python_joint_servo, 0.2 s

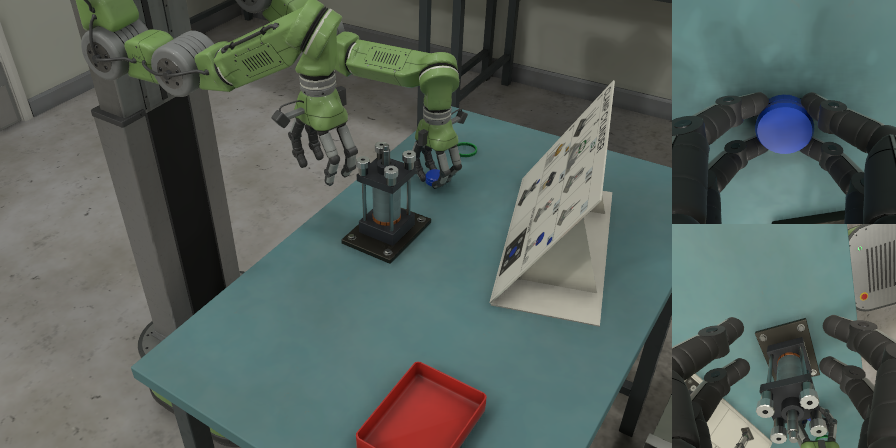R joints -5 -1 78 41 104 165 -55, 537 -157 241, 0 0 -100, -96 26 0, 59, tips 18 -37 146, 18 37 146, -18 37 146, -18 -37 146. L joints 1 7 40 45 143 112 -53, 558 210 15, 0 0 -100, 96 -27 0, 23, tips 19 20 145, 18 -19 145, -18 -18 145, -18 19 145. Torso joints 823. Base. Camera 1219 -993 935, -49 62 -61, 81 59 -5
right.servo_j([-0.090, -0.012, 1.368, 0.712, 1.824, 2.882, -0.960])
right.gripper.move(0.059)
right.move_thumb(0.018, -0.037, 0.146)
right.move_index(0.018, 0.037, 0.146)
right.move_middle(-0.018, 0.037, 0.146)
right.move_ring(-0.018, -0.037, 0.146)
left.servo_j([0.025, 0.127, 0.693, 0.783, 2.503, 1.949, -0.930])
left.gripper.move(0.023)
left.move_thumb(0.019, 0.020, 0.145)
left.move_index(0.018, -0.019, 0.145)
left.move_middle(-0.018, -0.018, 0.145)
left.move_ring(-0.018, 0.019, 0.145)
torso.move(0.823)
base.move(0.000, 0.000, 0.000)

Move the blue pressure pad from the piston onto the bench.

right.servo_j([-0.103, -0.016, 1.368, 0.715, 1.821, 2.885, -0.881])
right.gripper.move(0.050)
right.move_thumb(0.018, -0.032, 0.146)
right.move_index(0.018, 0.032, 0.146)
right.move_middle(-0.018, 0.032, 0.146)
right.move_ring(-0.018, -0.032, 0.146)
left.servo_j([0.026, 0.121, 0.699, 0.787, 2.501, 1.955, -0.934])
left.gripper.move(0.009)
left.move_thumb(0.019, 0.017, 0.144)
left.move_index(0.018, -0.014, 0.144)
left.move_middle(-0.018, -0.014, 0.144)
left.move_ring(-0.018, 0.014, 0.144)
